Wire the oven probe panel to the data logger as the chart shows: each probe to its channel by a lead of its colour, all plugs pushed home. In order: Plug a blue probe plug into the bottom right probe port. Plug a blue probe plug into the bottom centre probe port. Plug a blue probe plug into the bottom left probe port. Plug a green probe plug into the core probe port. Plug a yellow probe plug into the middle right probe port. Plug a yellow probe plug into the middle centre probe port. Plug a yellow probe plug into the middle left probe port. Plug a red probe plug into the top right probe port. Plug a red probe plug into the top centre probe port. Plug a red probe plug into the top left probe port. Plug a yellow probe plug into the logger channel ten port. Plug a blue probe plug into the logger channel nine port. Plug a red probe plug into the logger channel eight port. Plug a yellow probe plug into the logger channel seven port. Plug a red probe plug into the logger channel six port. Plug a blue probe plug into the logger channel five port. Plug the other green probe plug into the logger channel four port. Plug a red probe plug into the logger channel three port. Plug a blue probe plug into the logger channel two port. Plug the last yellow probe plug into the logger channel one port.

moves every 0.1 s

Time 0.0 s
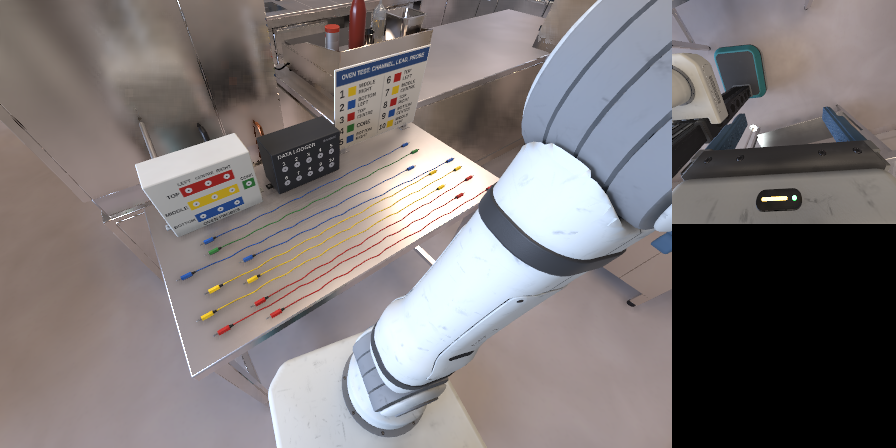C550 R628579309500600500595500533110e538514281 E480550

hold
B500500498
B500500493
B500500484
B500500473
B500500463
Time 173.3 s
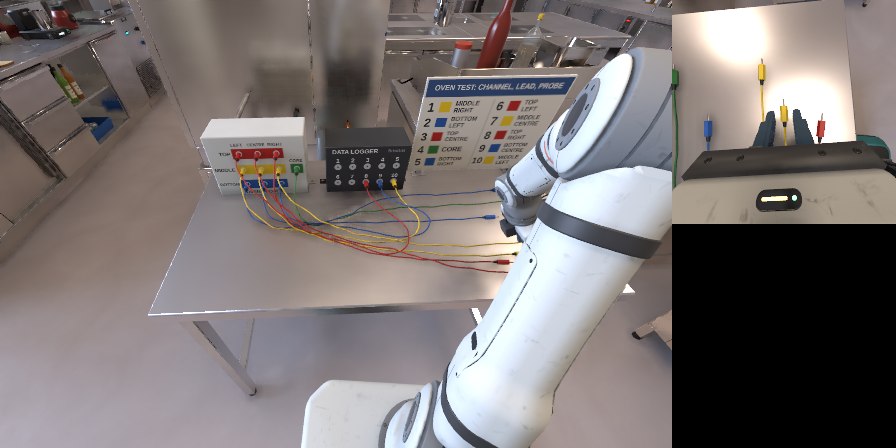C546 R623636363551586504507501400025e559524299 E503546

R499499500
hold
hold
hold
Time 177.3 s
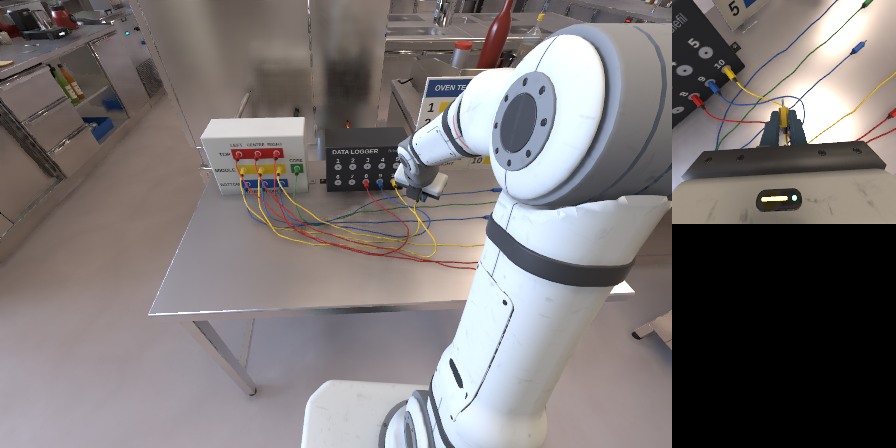C546 R556621394527586543585500447013e538518290 E503546

R449513521500480500500
R449517521500480500500
R449520521500480501500
R450520520501480501500
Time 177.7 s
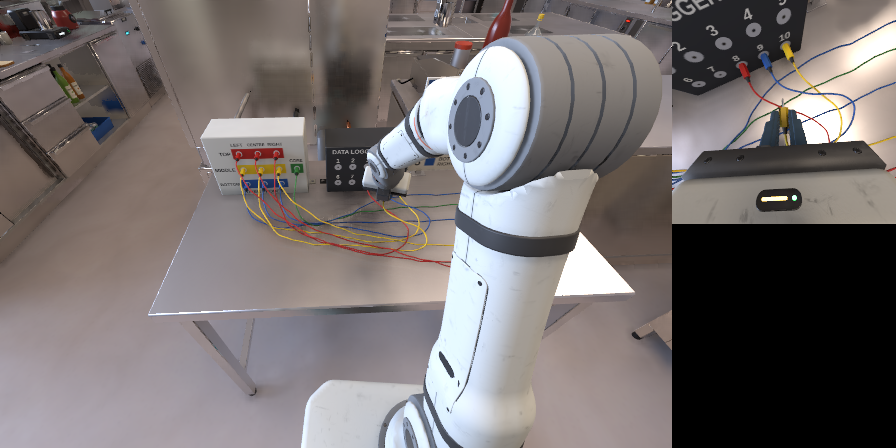C546 R534628403513586549596500474013e534521298 E503546

R452519520501481500500
R456518521500482500500
R467515523500486501500
R479513525500490501500
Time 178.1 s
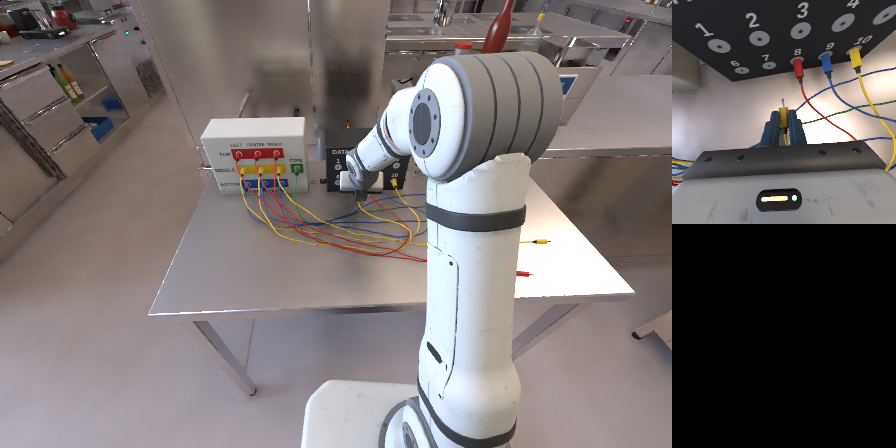C546 R518635413502586551600500497013e529526308 E503546

R489510526500493500500
R496508526501495500500
R499504521
R500500515
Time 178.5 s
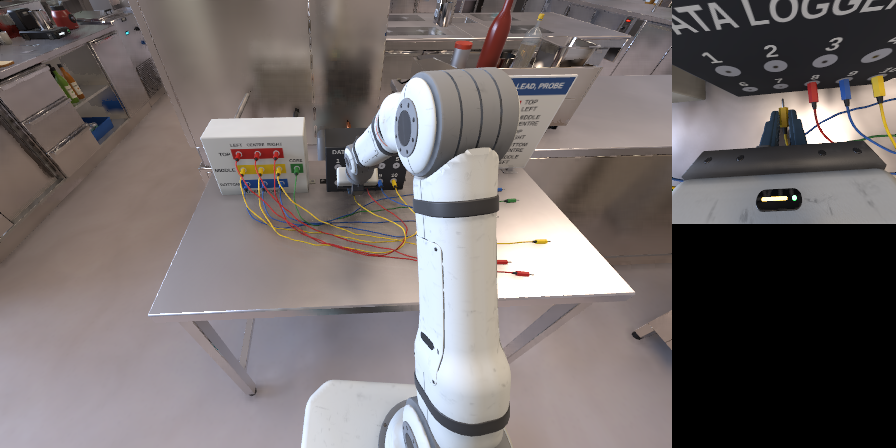C546 R515638423498586552600500503013e528531317 E503546

R500499508500500500500
hold
hold
R500500500
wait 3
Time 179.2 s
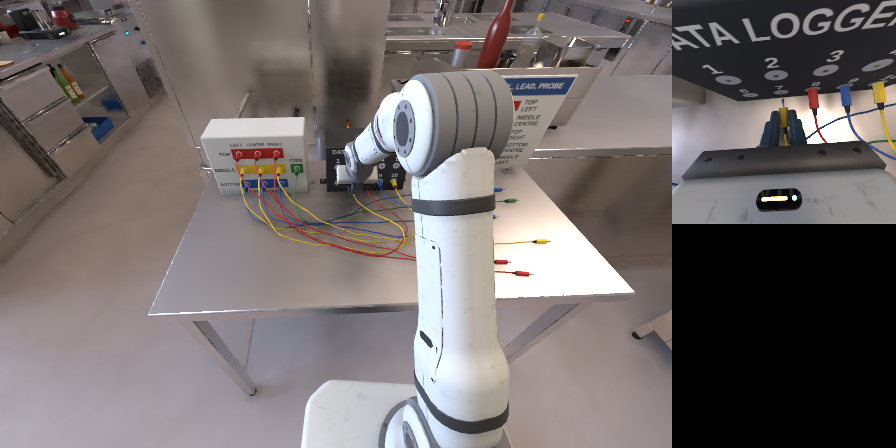C546 R516638424498586552600500503013e528532319 E503546

R500500503
R499500507
R499500509
R499499509
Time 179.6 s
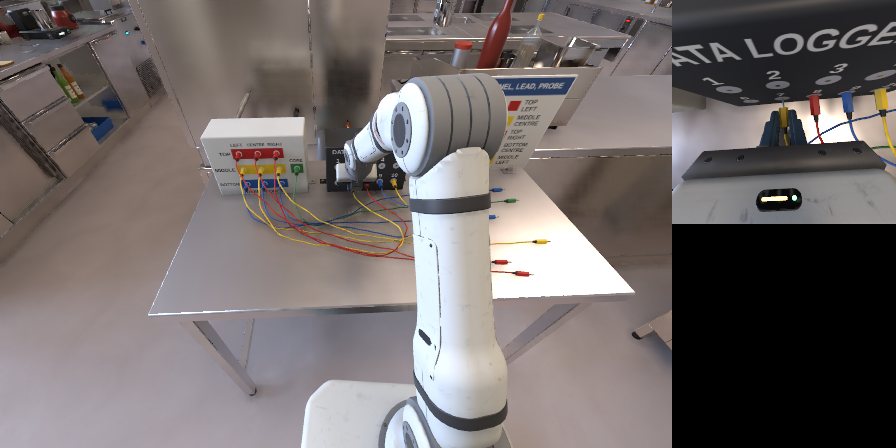C546 R515638427498586551600500503013e528534321 E503546

R500499509
R500500511
R500500512
R500500512
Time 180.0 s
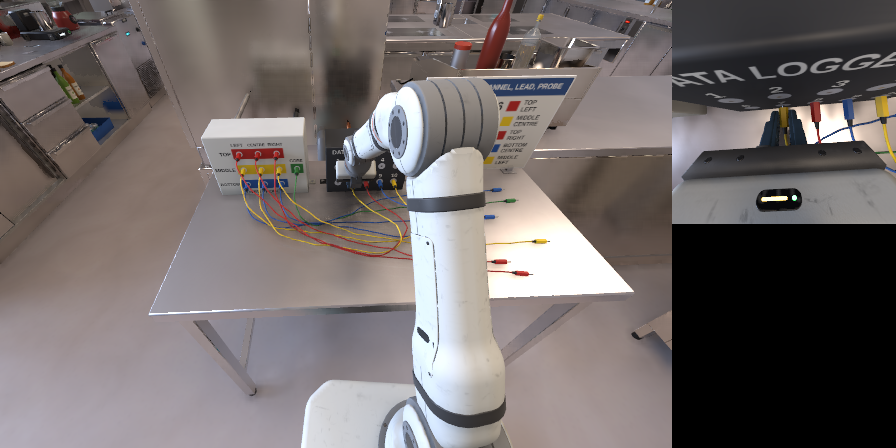C546 R515637430498586550600500503013e528535323 E503546

R500500512
hold
hold
R501500504
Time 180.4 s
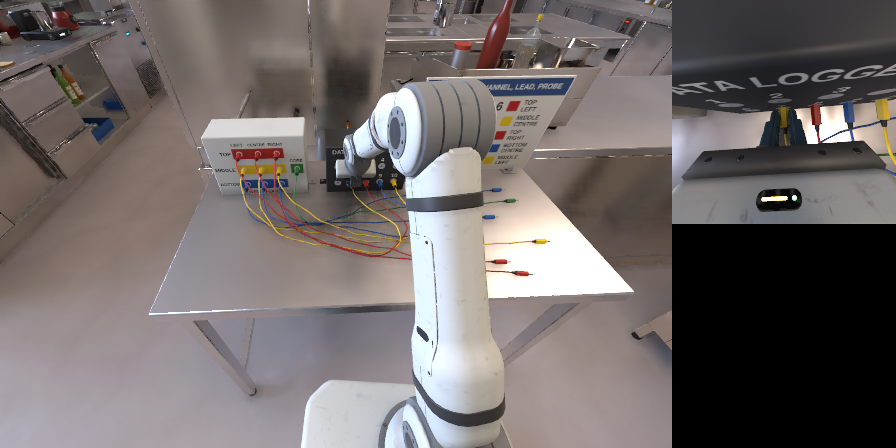C546 R515637431498587550600500503013e528536324 E503546

R501500500
R501500499
hold
hold
R501500500500500500512
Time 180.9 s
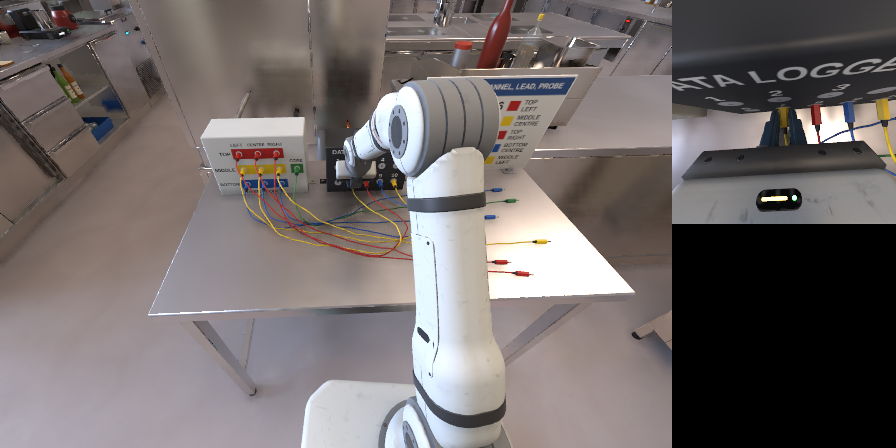C546 R515638430498586552600500503013e528535323 E503546

R501500501
hold
hold
hold
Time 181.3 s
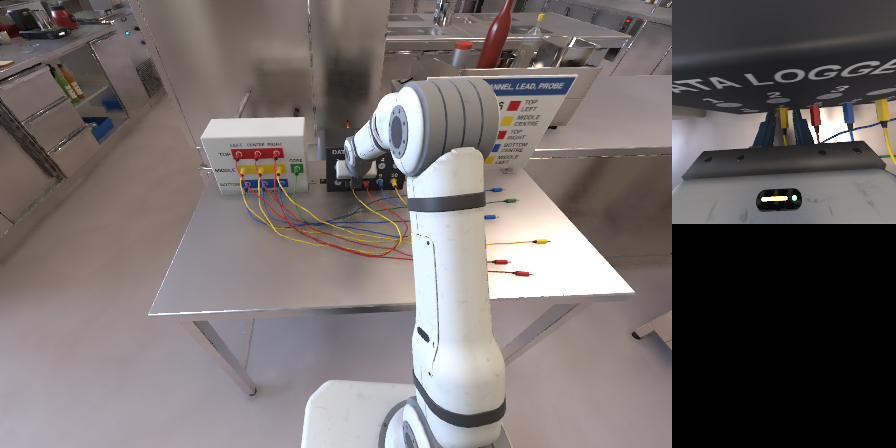C546 R515638430498586552600500503025e528535323 E503546

hold
hold
R501492490
R504485481500501500500
R515484474500506500500
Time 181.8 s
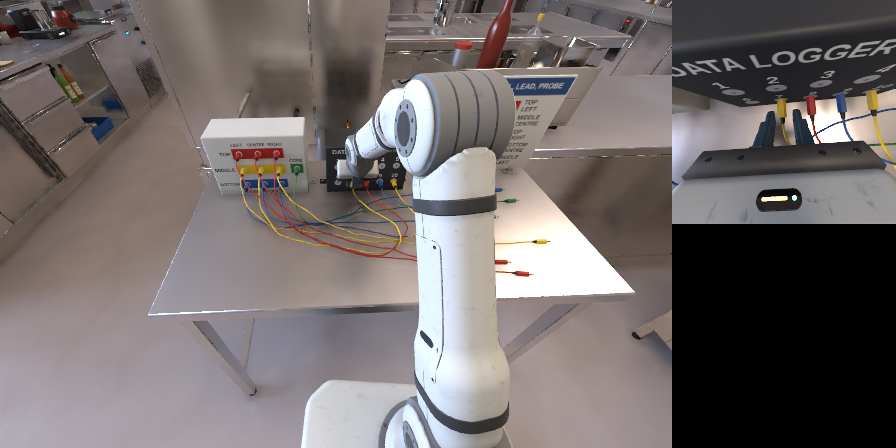C546 R517633425499586552600500501025e529532319 E503546

R527488474500512500500
R536491473499517500500
R540491472499518500500
R542492472500519500500
